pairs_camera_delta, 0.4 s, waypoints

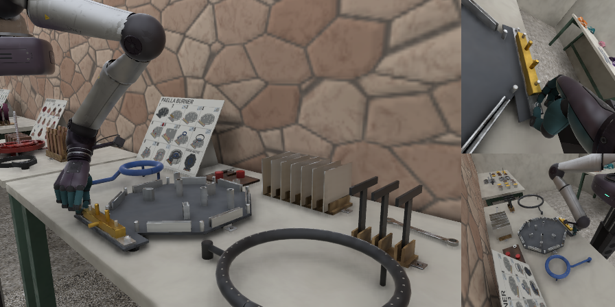R -379 154 949, 2 98 22, 6 22 -97, 3, tips 18 32 106, 18 57 108, 7 43 74, -10 40 65, -21 39 59. Base. Camera 1189, -2 -98 -22

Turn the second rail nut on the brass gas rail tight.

position x=+0 y=+0 z=+1 rotation rx=+0.4 ry=+17.7 rz=+4.0 grip=-3 thumb thumb_x=+1 thumb_y=+15 thumb_z=-7 index index_x=+3 index_y=-15 index_z=-10 middle middle_x=+0 middle_y=+0 middle_z=-5 ring ring_x=+0 ring_y=+0 ring_z=-4 little little_x=+1 little_y=+1 little_z=-5
